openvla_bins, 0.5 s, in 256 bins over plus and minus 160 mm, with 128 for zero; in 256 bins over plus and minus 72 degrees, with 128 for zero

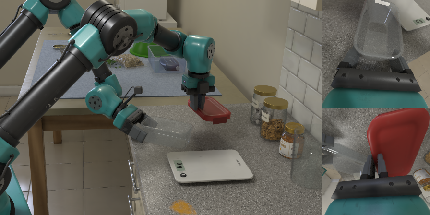R 117 -9 1495, -2 92 39, 94 -12 33, 11. L -46 77 1482, 82 56 -14, -37 33 -86, 78. Camera 1564, 4 -93 -38

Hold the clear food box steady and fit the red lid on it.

75 129 72 130 84 105 21 128 128 128 128 128 128 201
